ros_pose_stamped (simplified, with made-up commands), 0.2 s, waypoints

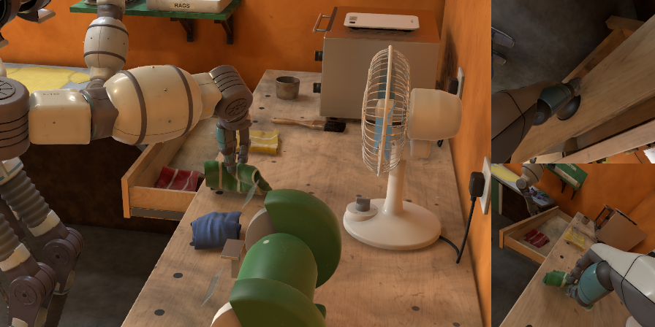R 666 -181 947, 0 5 -100, 7 100 5, 0, tips 23 51 151, 30 70 153, 6 69 153. L 322 389 775, 95 -30 14, -9 16 98, 0, tips 83 -118 98, 33 -101 130, 7 -105 137. Base. Camera 956 -1598 1614, -16 89 -42, 98 18 1
right_pose: {position: {x: 0.6663, y: -0.1806, z: 0.9475}, orientation: {x: -0.036, y: -0.999, z: -0.023, w: 0.003}}
right_gripper: {position: 0.0000}
right_thumb: {thumb_x: 0.0227, thumb_y: 0.0505, thumb_z: 0.1508}
right_index: {index_x: 0.0303, index_y: 0.0697, index_z: 0.1533}
right_middle: {middle_x: 0.0062, middle_y: 0.0694, middle_z: 0.1525}
left_pose: {position: {x: 0.3217, y: 0.3889, z: 0.7751}, orientation: {x: 0.505, y: 0.421, z: 0.407, w: 0.634}}
left_gripper: {position: 0.0000}
left_thumb: {thumb_x: 0.0834, thumb_y: -0.1177, thumb_z: 0.0982}
left_index: {index_x: 0.0332, index_y: -0.1006, index_z: 0.1296}
left_middle: {middle_x: 0.0068, middle_y: -0.1052, middle_z: 0.1373}
base: {forward: 0.0000, left: 0.0000, turn_left: 0.000}

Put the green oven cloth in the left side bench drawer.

right_pose: {position: {x: 0.6659, y: -0.1665, z: 0.9665}, orientation: {x: -0.036, y: -0.999, z: -0.010, w: 0.003}}
right_thumb: {thumb_x: 0.0228, thumb_y: 0.0564, thumb_z: 0.1488}
right_index: {index_x: 0.0299, index_y: 0.0640, index_z: 0.1513}
right_middle: {middle_x: 0.0062, middle_y: 0.0696, middle_z: 0.1528}
left_pose: {position: {x: 0.3210, y: 0.3887, z: 0.7771}, orientation: {x: 0.508, y: 0.421, z: 0.406, w: 0.632}}
left_thumb: {thumb_x: 0.0837, thumb_y: -0.1177, thumb_z: 0.0981}
left_index: {index_x: 0.0323, index_y: -0.0936, index_z: 0.1286}
left_middle: {middle_x: 0.0061, middle_y: -0.1042, middle_z: 0.1374}
base: {forward: 0.0000, left: 0.0001, turn_left: 0.000}
